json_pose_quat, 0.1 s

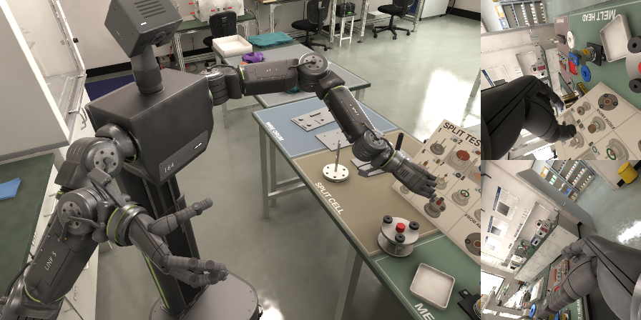R 475 -271 516, 69 73 4, 71 -65 -27, 81, tips 13 -10 103, 18 89 104, 3 90 105, -11 90 102, -24 88 86. L 703 324 232, 56 60 -57, -73 68 0, 20, tips 13 -17 104, 13 -62 105, 5 -37 62, -8 -34 55, -18 -33 50. Base. Camera 692 -461 852, -50 62 -60, 81 58 -8
{"right": {"position": [0.475, -0.271, 0.516], "rotation": [0.373, -0.666, -0.184, -0.619], "gripper": 0.081, "thumb": [0.013, -0.010, 0.103], "index": [0.018, 0.089, 0.104], "middle": [0.003, 0.090, 0.105], "ring": [-0.011, 0.090, 0.102], "little": [-0.024, 0.088, 0.086]}, "left": {"position": [0.703, 0.324, 0.232], "rotation": [0.426, -0.353, 0.812, 0.185], "gripper": 0.020, "thumb": [0.013, -0.017, 0.104], "index": [0.013, -0.062, 0.105], "middle": [0.005, -0.037, 0.062], "ring": [-0.008, -0.034, 0.055], "little": [-0.018, -0.033, 0.050]}, "base": [0.000, 0.000, 0.000]}

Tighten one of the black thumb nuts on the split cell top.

{"right": {"position": [0.476, -0.272, 0.516]}, "left": {"position": [0.703, 0.292, 0.232], "rotation": [0.431, -0.328, 0.823, 0.172], "index": [0.012, -0.061, 0.105], "ring": [-0.008, -0.034, 0.056]}, "base": [0.012, -0.005, 0.037]}
